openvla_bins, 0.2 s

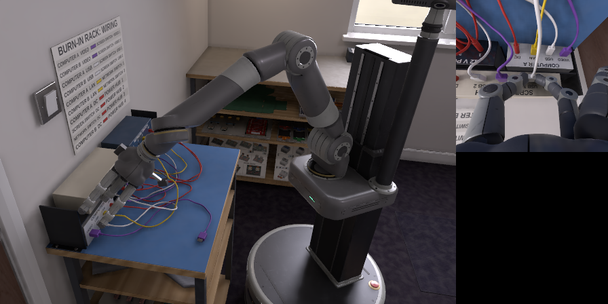R -339 112 1034, -69 60 40, -8 48 -87, 8, tips 0 -18 175, 30 124 158, 0 14 177, -30 123 158. Base. Camera 756, 3 -85 -52

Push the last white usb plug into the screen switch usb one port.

134 128 127 128 128 128 0 128 128 128 128 128 128 128 128 128 128 128 128 128 128 128
